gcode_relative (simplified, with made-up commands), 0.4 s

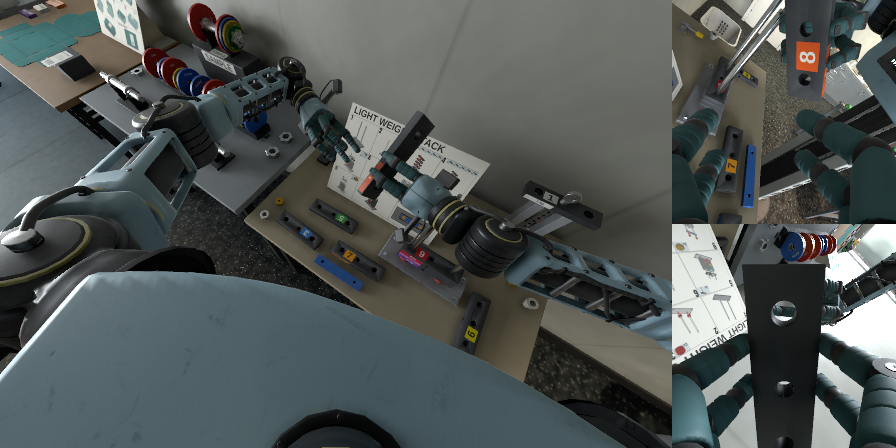R 428 23 359, 62 74 -26, -42 59 69, 43, tips 19 -29 130, 19 30 131, -19 28 131, -19 -28 131. L 476 144 320, -55 -79 -28, -69 24 68, 58, tips 19 17 131, 19 -57 131, -19 -57 131, -19 17 131. Base. Camera 115 22 711, 41 15 -90, 34 -94 0

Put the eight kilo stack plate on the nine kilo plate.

T1 G91 G1 X-10.1 Y17.0 Z-47.9 A7.2 B-6.1 C-1.1 S28.0
T1 M100 (thumb) 0.1 -0.9 0.9
T1 M100 (index) 0.0 0.6 0.9
T1 M100 (middle) 0.0 0.4 1.5
T2 G91 G1 X-7.0 Y-14.8 Z-2.7 A-7.0 B5.1 C-2.3 S57.8
